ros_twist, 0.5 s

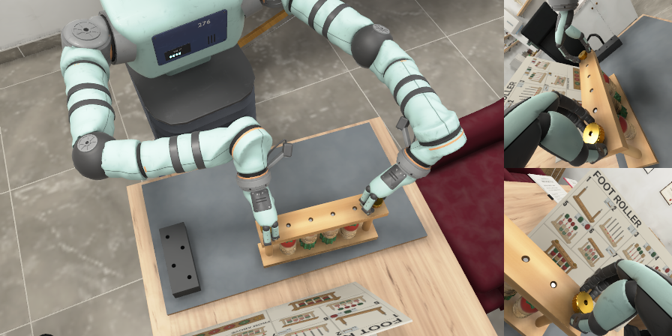R 630 -44 168, 1 0 -100, 97 -25 1, 27, tips 10 19 104, 19 59 105, 3 59 105. L 678 181 167, 0 -1 -100, -14 99 -1, 28, tips 13 -20 105, 17 -62 105, 3 -59 105. Camera 990 -202 1077, -47 18 -86, 43 90 -5

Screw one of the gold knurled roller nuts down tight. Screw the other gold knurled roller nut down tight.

right_twist: {linear: {x: 0.000, y: 0.000, z: -0.001}, angular: {x: 0.00, y: 0.02, z: 0.96}}
right_gripper: {position: 0.033}
right_thumb: {thumb_x: 0.003, thumb_y: -0.004, thumb_z: 0.000}
right_index: {index_x: -0.002, index_y: 0.004, index_z: 0.000}
right_middle: {middle_x: 0.000, middle_y: 0.002, middle_z: 0.000}
left_twist: {linear: {x: -0.001, y: 0.001, z: 0.001}, angular: {x: 0.01, y: 0.00, z: 0.97}}
left_gripper: {position: 0.030}
left_thumb: {thumb_x: -0.001, thumb_y: 0.006, thumb_z: 0.001}
left_index: {index_x: 0.000, index_y: 0.005, index_z: 0.000}
left_middle: {middle_x: 0.000, middle_y: 0.000, middle_z: 0.000}
